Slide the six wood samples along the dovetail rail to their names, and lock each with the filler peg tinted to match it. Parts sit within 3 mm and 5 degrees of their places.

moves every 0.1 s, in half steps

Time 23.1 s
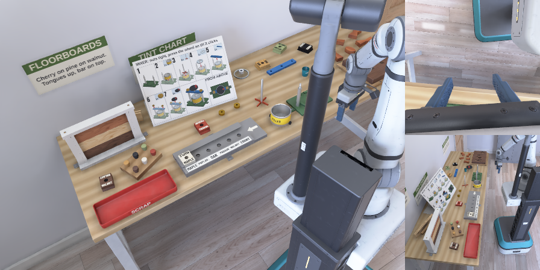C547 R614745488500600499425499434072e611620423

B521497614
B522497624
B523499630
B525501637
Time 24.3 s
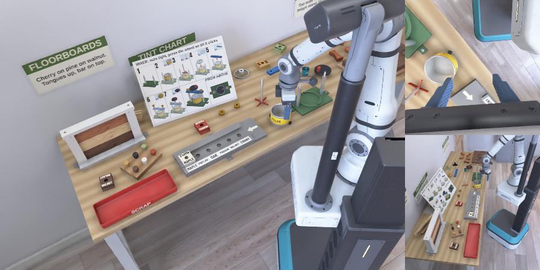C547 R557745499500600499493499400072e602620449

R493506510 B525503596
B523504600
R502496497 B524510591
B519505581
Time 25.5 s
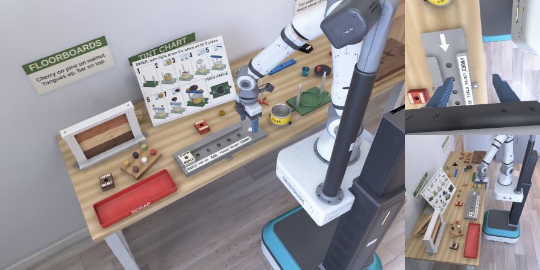C547 R523744482500600500546499411072e585620463

B505508523
R493504503 B502508516
R503500502
hold
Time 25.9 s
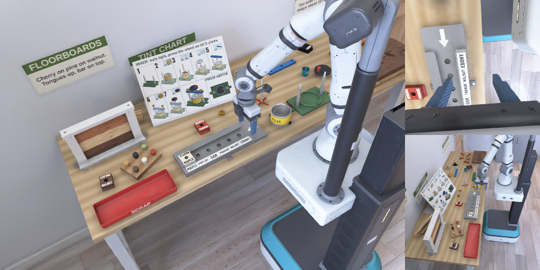C547 R521745481501600500548499413072e584620463

hold
hold
hold
hold
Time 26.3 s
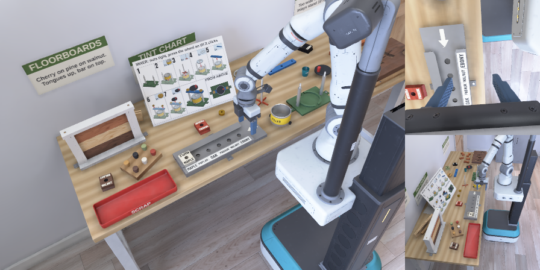C547 R521745481501600499548499413072e584620463

hold
hold
R511496533501490498506 B500500500
R522492565501480498500
R531488594502472497500
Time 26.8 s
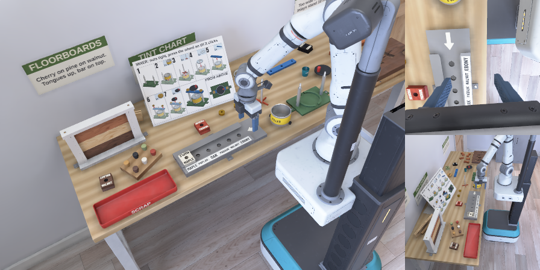C547 R523744487501600500554499416078e584620464

R534486603502470497500
R536486607504468495500
R537488610504466495500
R537486610505466496500
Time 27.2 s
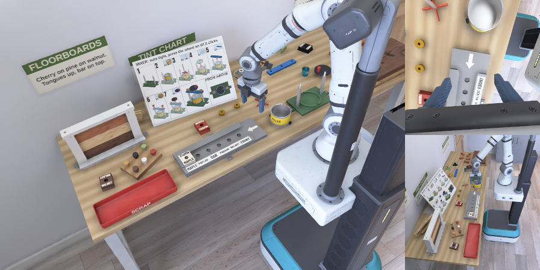C547 R530742508503600502571499430078e585620469

R535486612505466496500
R537486610505466496500
R535490612505466496500
R535492612507468497500
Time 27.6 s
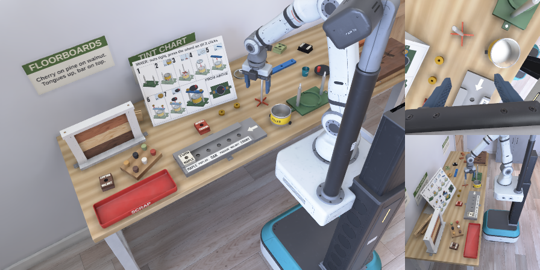C547 R537739531504600505586499449078e585621475

R535494612507468497500
R535498612507466497500
R535504612504466498500
R535510612504466498500
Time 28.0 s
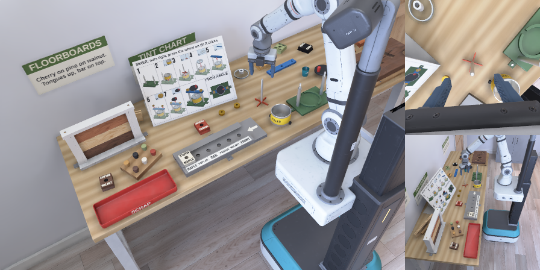C547 R545739553503600509595500470078e583624486

R534516611506466499500
R534522611506466499500
R533528608506466499500
R532534607506468499500
